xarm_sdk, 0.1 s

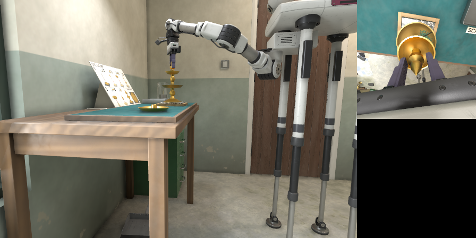R 775 91 1045, 1 0 -100, 43 -91 0, 39. Base. Camera 477 1279 894, 21 -97 -12, -98 -22 0
arm.set_servo_cartesian([774.7, 90.8, 1044.6, 179.9, -0.3, 25.2])
arm.set_gripper_position(300)
base.move(0.0, 0.0, 0.0)

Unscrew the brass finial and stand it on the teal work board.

arm.set_servo_cartesian([774.8, 91.0, 1044.5, 180.0, -0.5, -2.8])
